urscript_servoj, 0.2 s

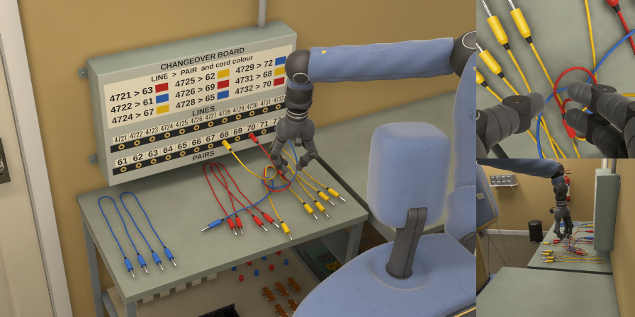R joints 118 40 -124 98 -73 16 86, 811 -312 112, 4 -3 -100, 51 86 -1, 20, tips 0 -22 176, 15 21 177, -15 21 177. Torso joints 596. Base. Camera -484 616 1312, 69 -40 -60, -48 -88 3
servoj([2.0662, 0.6965, -2.1568, 1.7174, -1.2693, 0.2824, 1.4944])
rq_move(222)
set_thumb([0.000, -0.022, 0.176])
set_index([0.015, 0.021, 0.177])
set_middle([-0.015, 0.021, 0.177])
set_torso([0.596])
set_base([0.000, 0.000, 0.0000])

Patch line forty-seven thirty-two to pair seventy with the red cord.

servoj([2.0222, 0.6941, -2.1413, 1.7027, -1.2697, 0.2650, 1.7562])
rq_move(234)
set_thumb([0.000, -0.015, 0.174])
set_index([0.015, 0.015, 0.176])
set_middle([-0.015, 0.015, 0.176])
set_base([0.000, 0.000, 0.0003])
